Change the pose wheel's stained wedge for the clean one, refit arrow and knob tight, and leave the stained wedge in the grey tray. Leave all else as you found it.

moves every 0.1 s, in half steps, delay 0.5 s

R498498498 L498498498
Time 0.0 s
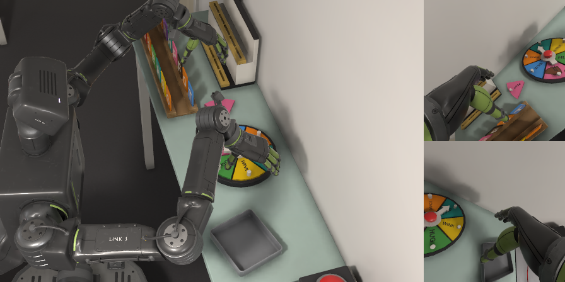C550 R539831510501600500600499506096t515488623i521606624m504606625r487607622l472604602e494806438 L508824603501600500400501494096t515512623i521394624m504394625r487393622l472396602e439831627

hold
Li501500500r500511501l500502501
Li502500500m501500500r500542494l502524507
Lm502500500r502564467l506554496
Li502500500r503553448l507562468
Lr502525453l504539454
Lr501504475l501512464
Ll501500483
Lr500499497l501500495
L498496498r500500498e489488506
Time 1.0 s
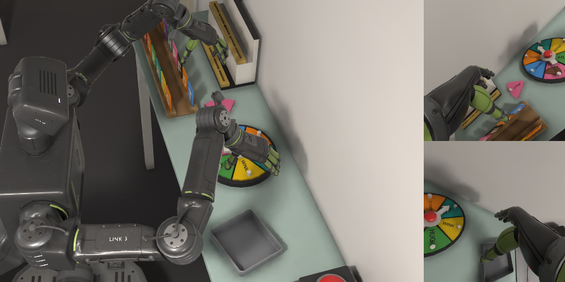C550 R539831510501600500600499506096t515488623i521606624m504606625r487607622l472604602e494806438 L508824603501600500400501494096t515512623i523395624m505394625r488435615l474421609e439831627

Ll500500498e473474513
Le462464518
Le463462516
Le469466513
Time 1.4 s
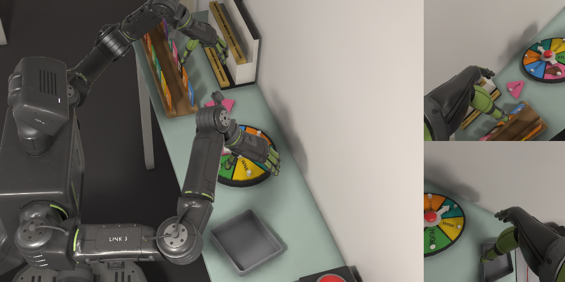C550 R539831510501600500600499506096t515488623i521606624m504606625r487607622l472604602e494806438 L508824603501600500400501494096t515512623i524395624m506394625r490460568l478461563e439831627

Le476470510
Re500500500 Le477474506
Re500496502 Le477474506
L496498499e481478503
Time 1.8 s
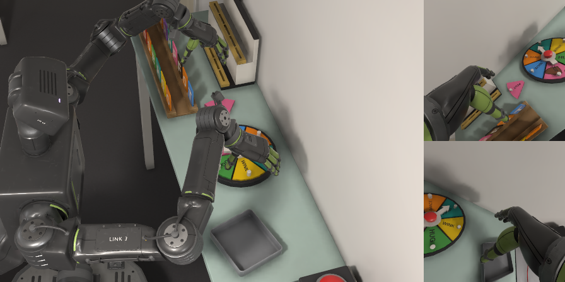C550 R539831510501600500600499506096t515488623i521606624m504606625r487607622l472604602e494806438 L508824603500600501400501494096t515512623i524395624m506394625r490460566l479461560e435826629

Le484480501
Le486482501
Le486484501
Le488480500
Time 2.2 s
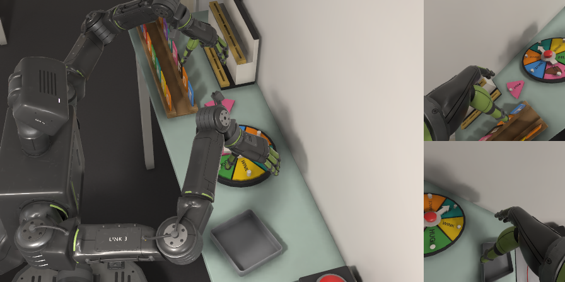C550 R539831510501600500600499506096t515488623i521606624m504606625r487607622l472604602e494806438 L508824603500600500400501494096t515512623i524395624m506394625r490460566l479461560e429819631

hold
Le488484500
hold
Le488484500
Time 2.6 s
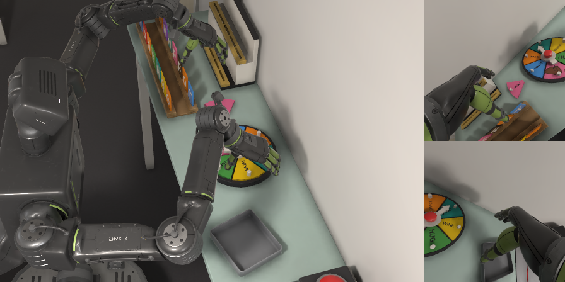C550 R539831510501600500600499506096t515488623i521606624m504606625r487607622l472604602e494806437 L508824603501600500400501494096t515512623i524395624m506394625r490460566l479461560e426815632

Le486480499
hold
Le490482498
hold
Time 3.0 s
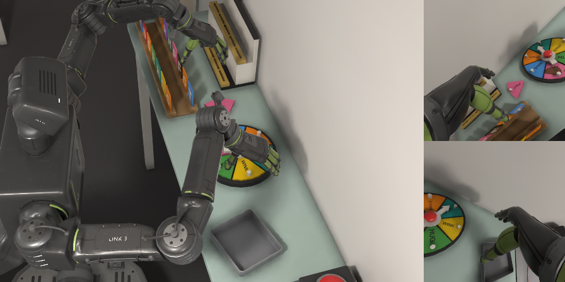C550 R539831510501600500600499506096t515488623i521606624m504606625r487607622l472604602e494806437 L508824603500600500400500494096t515512623i524395624m506394625r490460566l479461560e423811632

Le488480498
Le486478497
Le486480497
Le489478496
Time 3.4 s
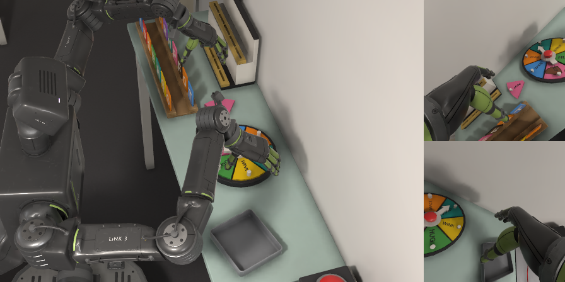C550 R539831510501600500600499506096t515488623i521606624m504606625r487607622l472604602e494806437 L508824603501600500400501494096t515512623i524395624m506394625r490460566l479461560e421808632

L498498500500498500500e485474495
Le485472493
Le487470492
hold
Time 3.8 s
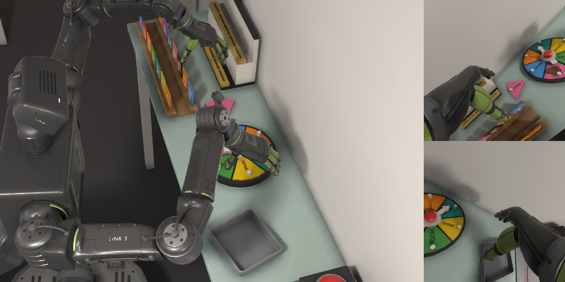C550 R539831510501600500600499506096t515488623i521606624m504606625r487607622l472604602e494806437 L508824603501600500400501494096t515512623i524395624m506394625r490460566l479461560e419803631

hold
hold
R497494493 L502500488500504500500t500499500i500501500m500501500
R499490486 L508504477500510500500t500496501i500503501m500504500
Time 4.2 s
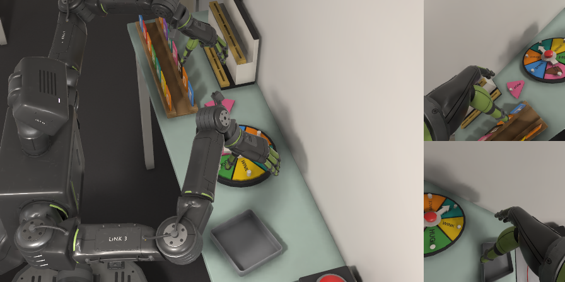C550 R539831510501600500600499506096t515488623i521606624m504606625r487607622l472604602e494806437 L508824603501600500400501494096t515512623i524395624m506394625r490460566l479461560e416798630

R498482475 L514508466500514500500t500492502i500506502r500499499
R500478467 L520512457500518500500t500495501i500505501m500504500r500499500e527496497
R500470457 L523514449500520500500t500494502e535502496
R499466449 L526516448500522500500t500486502i499506501m500507501r500500498l500499498e540504495
